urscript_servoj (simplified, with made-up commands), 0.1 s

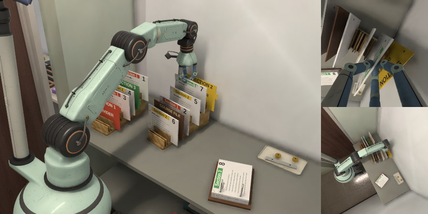R joints 3 43 50 0 77 7, 655 -32 253, 7 -1 -100, 98 -16 7, 0, tips 0 -10 146, 6 5 144, -5 5 145. Torso joints 300. Base. Camera -505 -769 949, 67 52 -53, 61 -79 0
servoj([0.0455, 0.7556, 0.8731, -0.0042, 1.3403, 0.1198])
rq_move(254)
set_thumb([0.000, -0.010, 0.146])
set_index([0.006, 0.005, 0.144])
set_middle([-0.005, 0.005, 0.145])
set_torso([0.300])
set_base([0.000, 0.000, 0.0000])

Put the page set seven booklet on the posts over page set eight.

servoj([0.0315, 0.7448, 0.7609, -0.0731, 1.4662, 0.1185])
rq_move(225)
set_thumb([0.000, 0.011, 0.133])
set_index([-0.016, -0.009, 0.126])
set_middle([0.017, -0.010, 0.125])
